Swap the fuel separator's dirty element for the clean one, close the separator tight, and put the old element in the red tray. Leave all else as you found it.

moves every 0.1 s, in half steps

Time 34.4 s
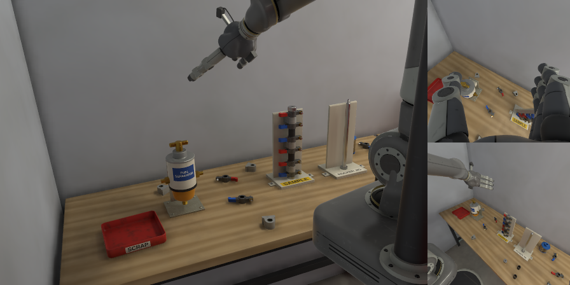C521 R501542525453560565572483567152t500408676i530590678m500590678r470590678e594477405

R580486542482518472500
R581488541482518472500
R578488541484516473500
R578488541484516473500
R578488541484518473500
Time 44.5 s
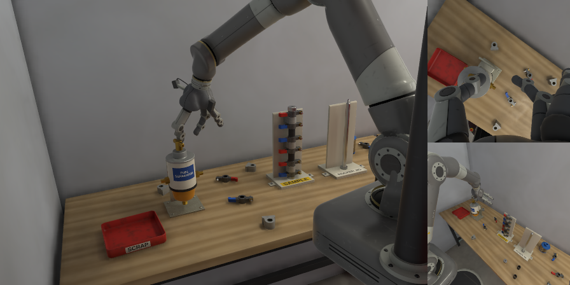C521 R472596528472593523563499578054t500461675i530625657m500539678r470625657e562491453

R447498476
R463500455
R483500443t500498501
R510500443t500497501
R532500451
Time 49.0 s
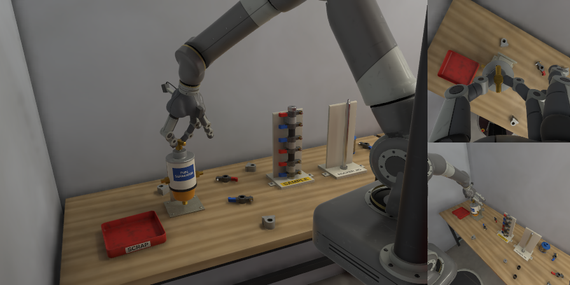C521 R467595511474593527570499571015t500479674i530608670m500517676r470608670e559488443

R500470500i500497502r500497502
R505458504500502500500i500495503r500495503
R513454509500506500500
R527474521500512500500
R539502531500516500500
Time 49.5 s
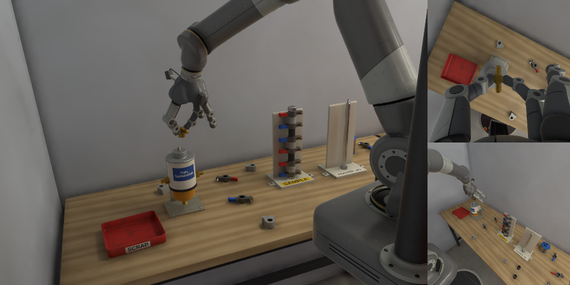C521 R471586514476593528575499566015t500479674i530603673m500517676r470603673e562486441

R551532542501522498500i500498501r500498501
R560550549501526498500
R565558553501528498500
R567558555502530501500i500498501r500498501
R566560552502530501500e495512525
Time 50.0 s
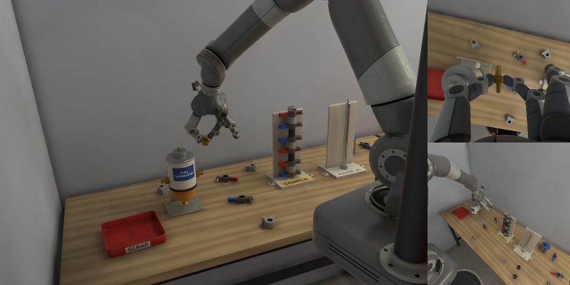C521 R487599527483593534588499547015t500479674i530602674m500517676r470602674e561487444

R563564549501528498500
R554572544501524498500
R545584536503520500500i500498501m500466482r500498501
R532592525503514500500
R518598516500508500500
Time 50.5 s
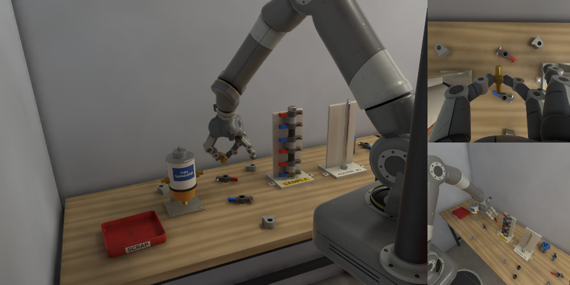C521 R501624539491592537596498527015t500479674i530599675m500517676r470599675e555494453

R508604507500504500500
R502602501
R500588497
R500570497
R498548499
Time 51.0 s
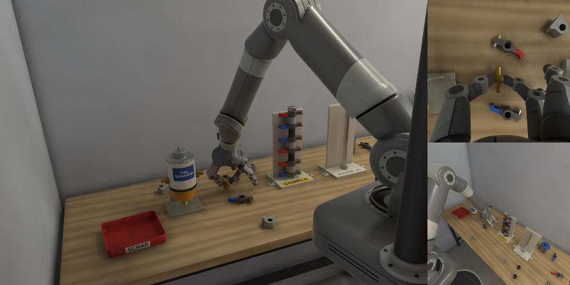C521 R502648539492592537597498526015t500479674i530599675m500517676r470599675e543506461

R500528500t500517493m500474488
R501512498t500506498m500491497
Rt500499500m500501500
Rt500498500m500502500
Rt500497500m500503500
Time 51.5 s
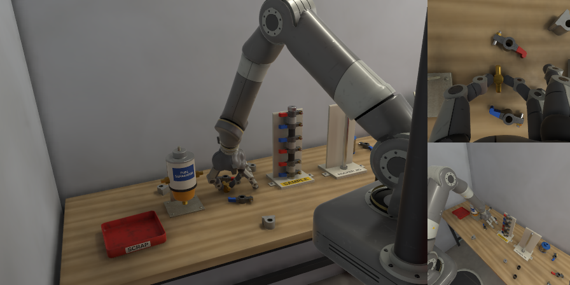C521 R502650539491592538597498526020t500477675i530599675m500520677r470599675e540508462

Rt500496500m500503500
Rt500494501i500512492m500507501r500512492
Ri500519488r500519488
Ri500520487r500520487
Ri500514489r500514489
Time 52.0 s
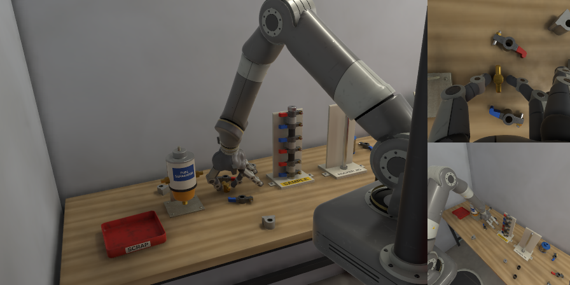C521 R502651539492592538597498526032t500471676i530619662m500526678r470619662e540508462

Ri500507494r500507494
Ri500505496r500505496
hold
Ri500504496m500501500r500504496
Ri500502498r500502498
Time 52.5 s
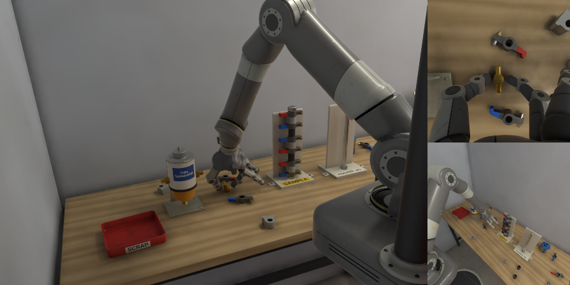C521 R502650539492592538597498526033t500471676i530623658m500527678r470623658e540508462

R500498500
R500488500
R500470500e517482496
R500444500e532468488
R500422500e543460481
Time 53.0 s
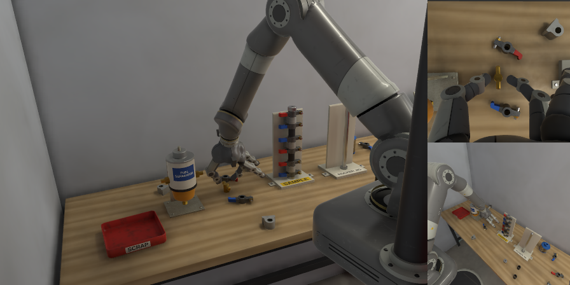C521 R502641539491592538597498526033t500471676i530624657m500527678r470624657e544504460

R500408500e548454475
R500402500e549456471
R497400500e547460469
R491400495498496499500e545464470
R480404486497490497500
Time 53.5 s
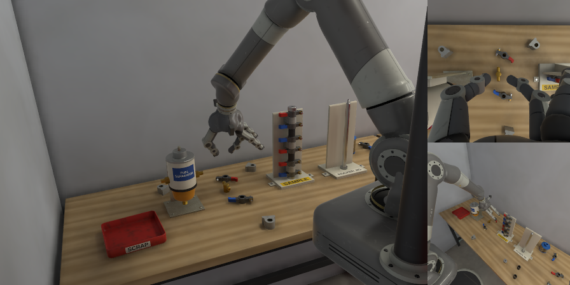C521 R501614538491592537596498528033t500471676i530624657m500527678r470624657e557493452

R471412475497484497500t500495500m500505500
R455424464494476498500t500489500m500511500
R441438455493470496500
R435450452493468496500
R435460450493466496500
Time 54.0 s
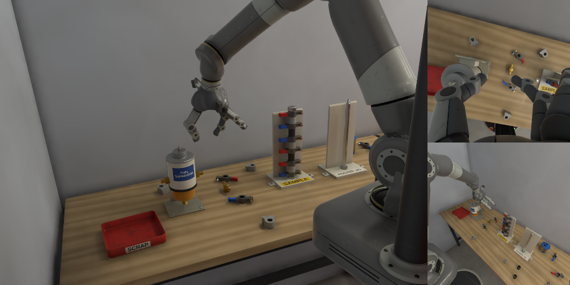C521 R486596527485594529585497552054t500461676i530624657m500538678r470624657e562488446

R435464450493466496500
R435466450494466498500
R438472452494468498500
R447484457494472498500
R459508468494478498500
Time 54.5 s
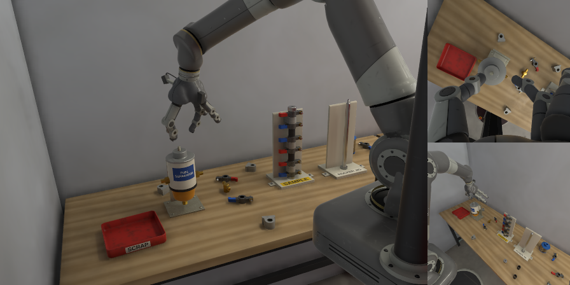C521 R469589514481596519566498575055t500460676i530624657m500538678r470624657e559489446

R473534479496486499500
R485552490497492500500
R497560497
R500548500
R500530500
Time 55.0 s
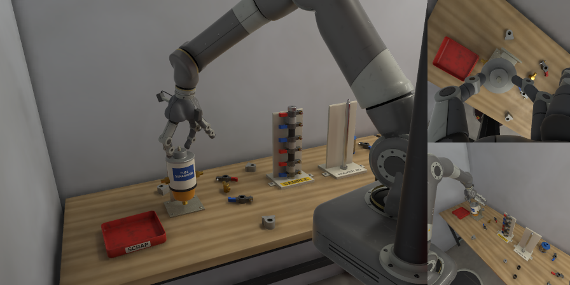C521 R466601512481597516562499578055t500460676i530624657m500538678r470624657e555493450

R500514500
hold
hold
Rt500504500m500496500
Rt500511500m500488500
Rt500501500m500499500
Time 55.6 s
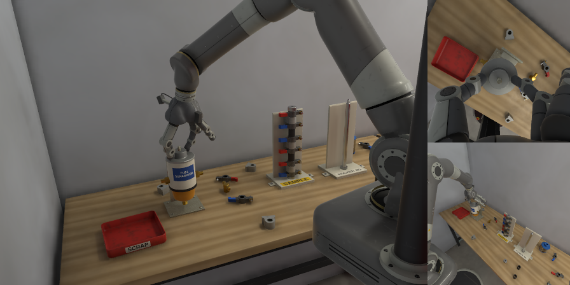C521 R466603511480597517562499578048t500463676i530624657m500534678r470624657e554493451

Rt500507499i500497502m500491498r500497502
Rt500513496i500493506m500480494r500493506
Rt500523493i500493506m500466488r500493506
Rt500523493i500492506m500468488r500492506
R501498498t500523493i500492506m500468488r500492506
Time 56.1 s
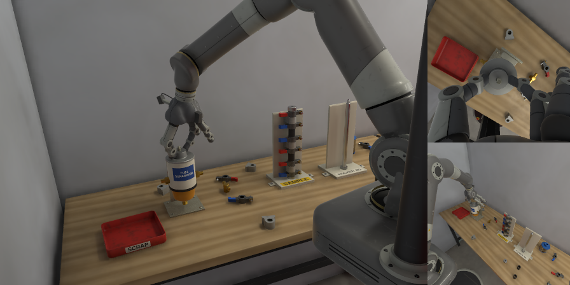C521 R466603512480597517562499578037t500468675i530617663m500529677r470617663e554493451

Ri500492506r500492506
Ri500492505r500492505
Ri500492505m500467487r500492505
R500496500i500492505r500492505
R500484500i500492505r500492505e509496502
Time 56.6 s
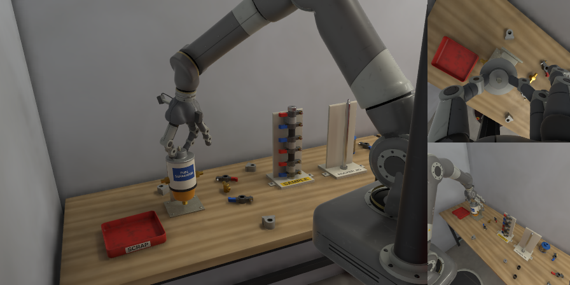C521 R467603511480597517562499578037t500469675i530605671m500529677r470605671e554493451

R500468500
R502444501
R501424498
R502420494
R508432488
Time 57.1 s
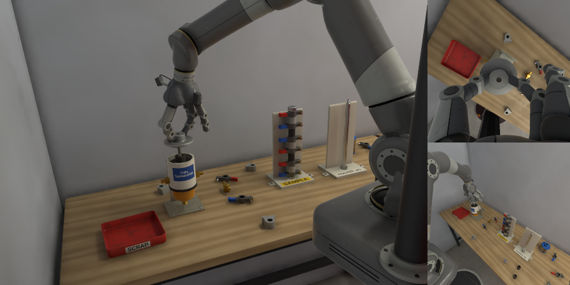C521 R467589511480597517562499578037t500469675i530599675m500529677r470599675e559490447

R514462475500502500500
R521494460
R533526444500502500500
R540548432
R543558426498502499500
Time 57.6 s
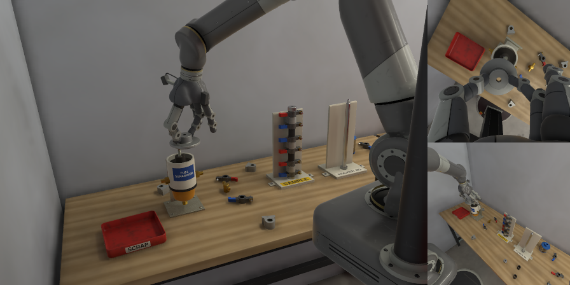C521 R474588498480596517563499577037t500469675i530599675m500529677r470599675e565484438

R544560424498504499500
R541564427
R537570432500502500500
R533580444
R525590458498502499500
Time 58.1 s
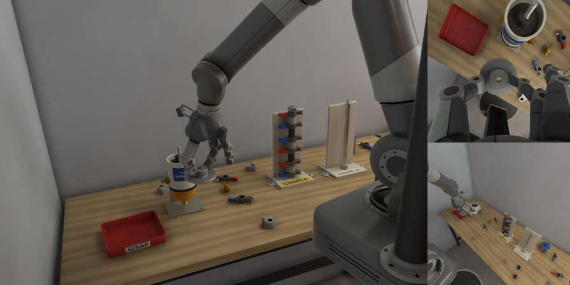C521 R484607479481596518565499576037t500469675i530599675m500529677r470599675e568482431

R517600475
R508604488
R502606494
R501604498e430540532
R500590500e432540524
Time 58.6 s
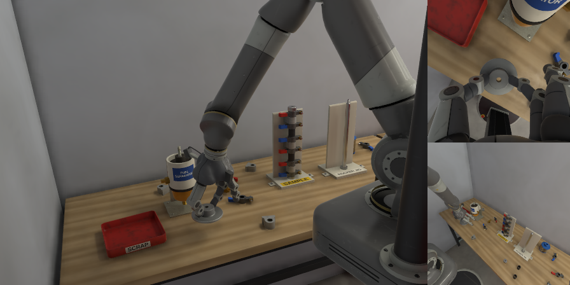C521 R487636475482597517566499575037t500469675i530599675m500529677r470599675e552490440

R500574500e440534512
R500550500e458526503
R500528503t500516495m500474491e476516500
R500510503t500506499m500491498e489506498
Rt500499500m500501500e497500497
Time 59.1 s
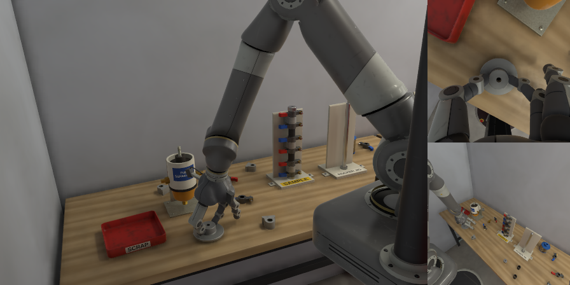C521 R486649476481597517566499575038t500468675i530599675m500529677r470599675e542496442

R501500498502500501500t500498500m500502500
Rt500497500m500503500
Rt500496500m500503500
Rt500493500i500512492m500506500r500512492
Ri500515491r500515491
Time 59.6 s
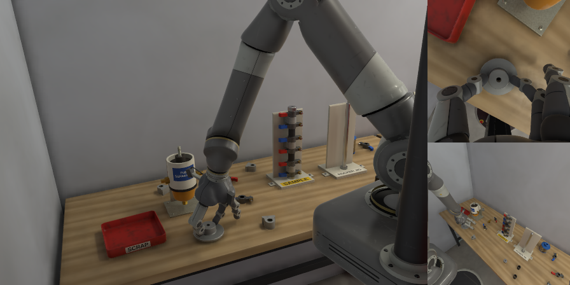C521 R487649475481597518566499575046t500465676i530599675m500534677r470599675e542496441

Ri500516490r500516490
Ri500514489r500514489
Ri500508493r500508493
hold
Ri500503497r500503497
hold
Ri500505496
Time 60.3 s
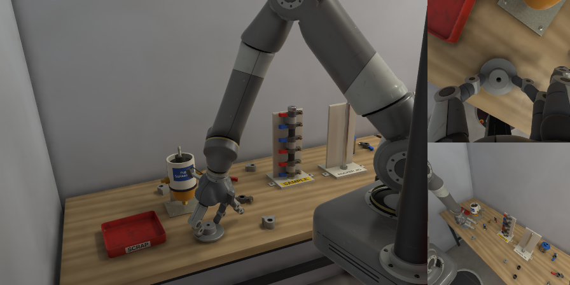C521 R487649475481597518566499575055t500460676i530616665m500538677r470616665e542496441

R500498500r500506495
R500488500i500505496
R500474500i500505496e525486505
R500448500i500505496r500505496
R499426504r500505496
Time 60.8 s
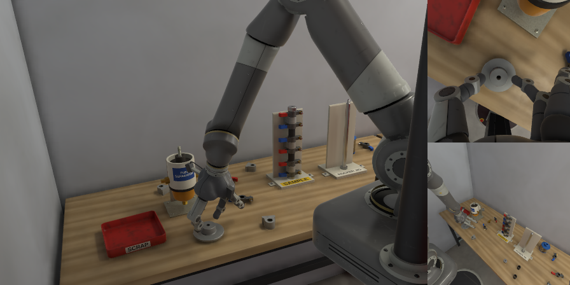C521 R486643476481596518566499575055t500460676i530622660m500538677r470618663e548492441

R495414509r500505496
R490408518500500500500t500504500m500497500r500505496
R482410530502500501500m500496500
R476416540502498504500t500504500
R471426549502498504500t500504500m500496500
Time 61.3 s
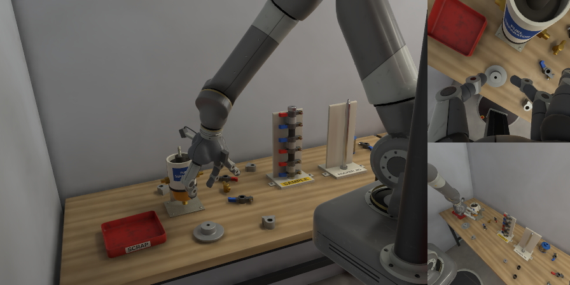C521 R483618482479596519566499575049t500463676i530625657m500535677r470623658e563485437

R468432559505498504500t500504500m500496500
R464436564505496504500t500504500
R465436565503496505500t500504500m500496500
R465438565505498507500t500505499i500498502m500493499r500501499
R464438564505498507500t500502500i500500499m500498500r500502498
